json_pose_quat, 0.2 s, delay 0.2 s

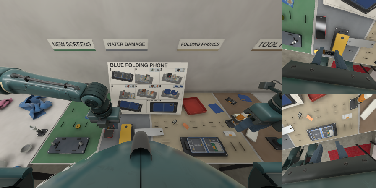R 256 -380 1031, 0 1 -100, 0 -100 -1, 43. L 305 136 946, 0 0 -100, 0 -100 0, 37. Base. Head 0 46. Camera 110 0 1360, 69 0 -72, 0 -100 0
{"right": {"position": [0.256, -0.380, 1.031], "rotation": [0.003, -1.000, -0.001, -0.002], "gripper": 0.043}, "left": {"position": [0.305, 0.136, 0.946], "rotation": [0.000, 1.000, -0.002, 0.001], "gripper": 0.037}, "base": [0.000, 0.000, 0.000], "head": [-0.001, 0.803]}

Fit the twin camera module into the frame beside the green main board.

{"left": {"gripper": 0.027}, "base": [-0.006, -0.060, 0.000], "head": [0.001, 0.801]}
